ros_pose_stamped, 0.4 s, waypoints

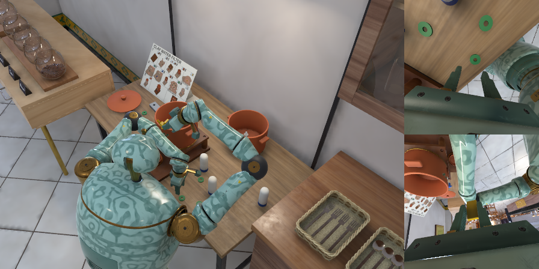R 427 55 450, 0 72 -70, -100 1 0, 25. L 399 2 73, -3 4 -100, -98 -19 2, 46. Base. Camera -351 -602 1429, 59 37 -72, 52 -85 -1
right_pose: {position: {x: 0.4270, y: 0.0550, z: 0.4496}, orientation: {x: -0.649, y: 0.654, z: 0.274, w: 0.275}}
right_gripper: {position: 0.0247}
left_pose: {position: {x: 0.3993, y: 0.0017, z: 0.0734}, orientation: {x: -0.771, y: 0.636, z: 0.025, w: 0.009}}
left_gripper: {position: 0.0458}
base: {forward: 0.0000, left: 0.0000, turn_left: 0.000}

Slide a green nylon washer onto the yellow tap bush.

right_pose: {position: {x: 0.4269, y: 0.0553, z: 0.4496}, orientation: {x: -0.649, y: 0.654, z: 0.274, w: 0.275}}
right_gripper: {position: 0.0147}
left_pose: {position: {x: 0.3918, y: -0.0066, z: 0.0596}, orientation: {x: -0.776, y: 0.628, z: 0.048, w: 0.040}}
